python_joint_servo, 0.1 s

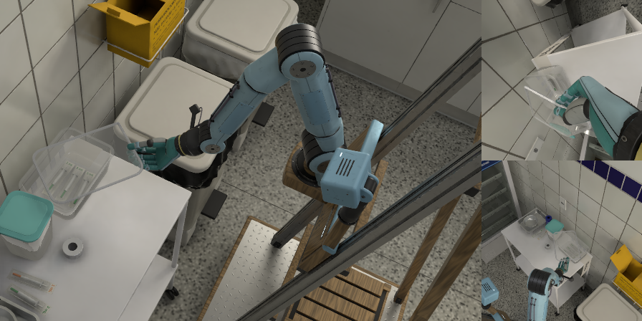R joints -31 18 -2 143 4 -38 172, 707 184 1042, 86 50 6, 11 -6 -99, 0, tips 16 38 124, 21 52 126, 4 50 125, -12 49 121, -27 47 109. Torso joints 635. Camera 258 1007 2449, 10 -55 -83, -90 -40 16
arm.servo_j([-0.536, 0.322, -0.032, 2.497, 0.064, -0.669, 3.005])
arm.gripper.move(0.000)
arm.move_thumb(0.016, 0.038, 0.124)
arm.move_index(0.021, 0.052, 0.126)
arm.move_middle(0.004, 0.050, 0.125)
arm.move_ring(-0.012, 0.049, 0.121)
arm.move_little(-0.027, 0.047, 0.109)
torso.move(0.635)

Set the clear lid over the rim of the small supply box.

arm.servo_j([-0.220, 0.345, 0.160, 2.460, -0.223, -0.648, 3.032])
arm.move_thumb(0.019, 0.076, 0.103)
arm.move_index(0.018, 0.025, 0.112)
arm.move_middle(0.005, 0.040, 0.120)
arm.move_ring(-0.012, 0.045, 0.119)
arm.move_little(-0.027, 0.048, 0.109)
